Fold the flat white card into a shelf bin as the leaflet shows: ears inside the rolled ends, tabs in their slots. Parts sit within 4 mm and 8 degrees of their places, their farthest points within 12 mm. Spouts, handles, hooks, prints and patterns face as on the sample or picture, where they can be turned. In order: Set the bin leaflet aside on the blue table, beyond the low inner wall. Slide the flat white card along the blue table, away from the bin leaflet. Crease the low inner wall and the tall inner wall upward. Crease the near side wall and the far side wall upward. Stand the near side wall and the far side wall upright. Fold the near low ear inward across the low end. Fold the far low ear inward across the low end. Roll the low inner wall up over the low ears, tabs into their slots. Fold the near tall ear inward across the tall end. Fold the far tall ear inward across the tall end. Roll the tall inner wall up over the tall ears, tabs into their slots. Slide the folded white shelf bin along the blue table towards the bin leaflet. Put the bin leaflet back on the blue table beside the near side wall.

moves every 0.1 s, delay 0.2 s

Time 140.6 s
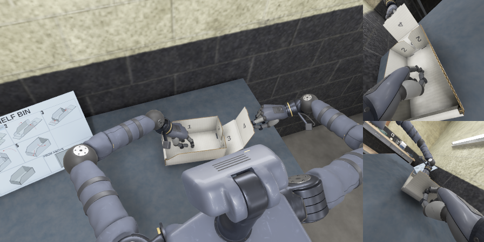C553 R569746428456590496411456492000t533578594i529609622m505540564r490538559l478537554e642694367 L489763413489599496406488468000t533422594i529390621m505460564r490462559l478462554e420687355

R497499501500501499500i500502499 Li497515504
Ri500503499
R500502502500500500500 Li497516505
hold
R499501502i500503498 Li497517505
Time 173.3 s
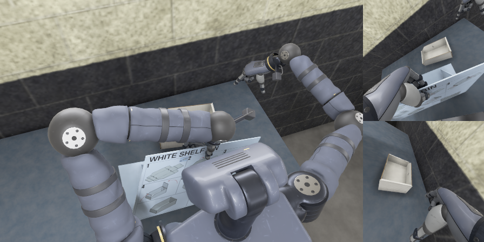C553 R561719458500600500407500537072t515488623i515605624m506544575r490540566l478539559e627687387 L510688363513597481548477415000t514466625i522454622m504452623r487452622l472444609e439617331

L521500507499496487500t502471488i497509496m501505497r501505498
L523502508500497487500
L523503507500497489500
L523502506500498491500
L523504506501498492500i502511495r501503498e510502507
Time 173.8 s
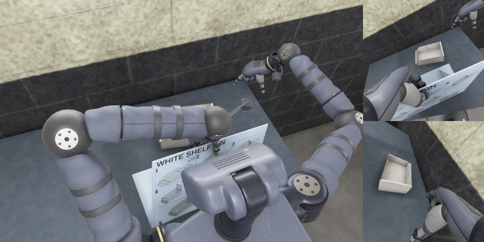C553 R561719458500600500407500537072t515488623i515605624m506544575r490540566l478539559e627687387 L519686366534593483548468418000t513465624i518453622m505452623r487453622l472444609e438620334

L522508507501498493500e512502507
L520511506501499494500e513503509
L519514506500499495500e513504511
L517516505500499496500
L517518505
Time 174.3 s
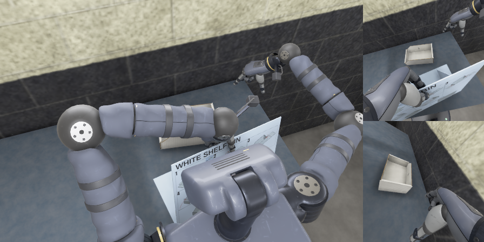C553 R561718458500600500407500537072t515488623i515605624m506544575r490540566l478539559e627687387 L531690369546588485546462419000t513465625i518454622m505452623r487453621l472444609e445621339

L513514504501500499500t502472488i502512494
L506507502
L501501499500500499500
hold
hold
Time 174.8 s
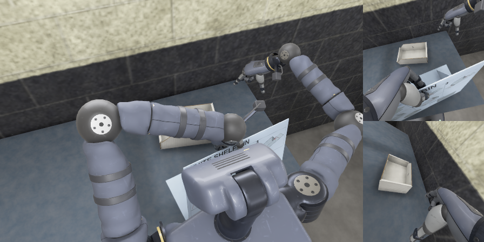C553 R562719458500600500407500537072t515488623i515605624m506544575r490540566l478539559e627687387 L538697372549586486545462419000t513465625i519454622m505452623r487452621l472444609e450623343

L499499500
L500500500
L500504500502500497500
L499510500504500494500
L499513500504500494500
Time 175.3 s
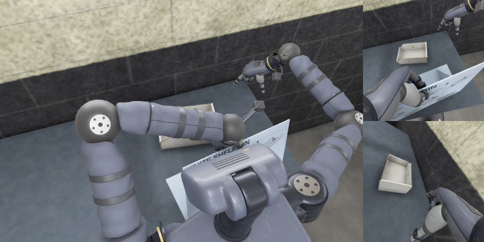C553 R561719458500600500407500537072t515488623i515605624m506544575r490540566l478539559e627687387 L538697371549586486545461419000t513465625i519454622m505452623r487452621l472444609e449623343

L499514500
L499513501
L499512501499500500500
L498510503498500500500
L496508506t501472489i500512493r501502499e499504504
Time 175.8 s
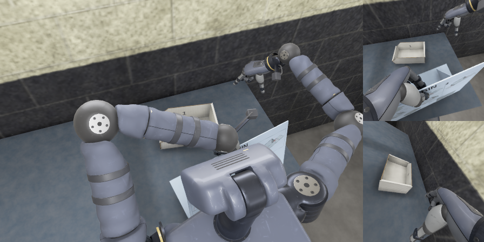C553 R561719458500600500407500537072t515488623i515605624m506544575r490540566l478539559e627687387 L538704372555583490542462418000t513465625i519454622m505452623r487453621l472444609e449625344

L494507510498500499500e495506504
L495507512497500498500e492509506
L494508513496500498500i499510495r500501499
L494508513496500498500
L495508512497500499500
